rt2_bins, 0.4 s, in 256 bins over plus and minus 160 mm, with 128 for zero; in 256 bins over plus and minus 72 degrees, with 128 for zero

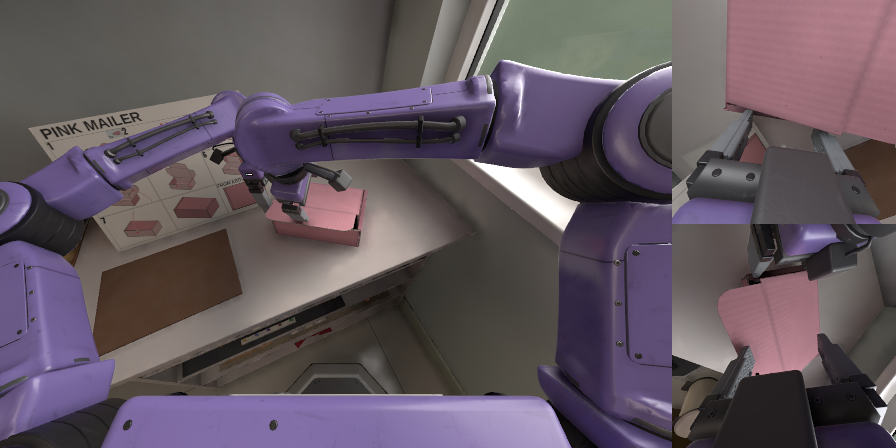R 468 63 166, 42 -8 -90, 89 -17 43, 91. L 549 160 84, -3 -15 -99, -98 19 0, 85. Base. Head 0 52. Camera 123 0 499, 62 0 -78, 0 -100 0

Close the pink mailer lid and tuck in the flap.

0 126 129 84 127 122 128 8 128 128 128 128 128 128 25 128 128 128 128 128
